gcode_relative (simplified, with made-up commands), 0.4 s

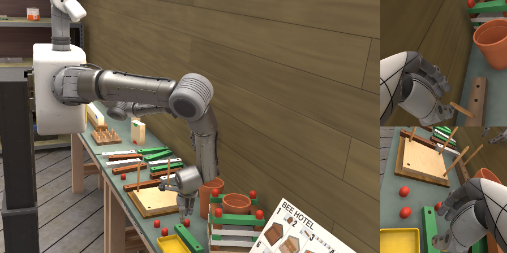R 446 -294 113, 0 0 -100, 42 91 0, 35, tips 14 25 134, 25 76 135, 6 76 135, -11 77 131. L 649 71 214, -1 0 -100, -72 70 1, 23, tips 15 -31 134, 25 -70 136, 7 -70 135, -11 -71 131. Camera -37 -1546 926, 34 88 -33, 94 -34 7

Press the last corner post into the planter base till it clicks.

T1 G91 G1 X-0.3 Y-0.1 Z0.2 A0.0 B0.0 C0.0 S35.1
T2 G91 G1 X5.1 Y-0.9 Z-2.3 A-0.1 B-0.1 C-0.6 S23.4
